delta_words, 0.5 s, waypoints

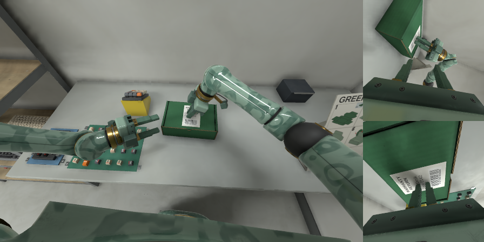R 36 473 382, -37 93 5, -10 1 -99, 12. L -92 407 280, 87 17 46, 9 -98 18, 55. Base. Head 6 54. Camera 560, 0 81 59, 100 0 0

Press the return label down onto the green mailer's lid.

R left 4 up 2 near 36 tipnear 1 close 1 L left 2 up 4 tipaway 0 B500501501
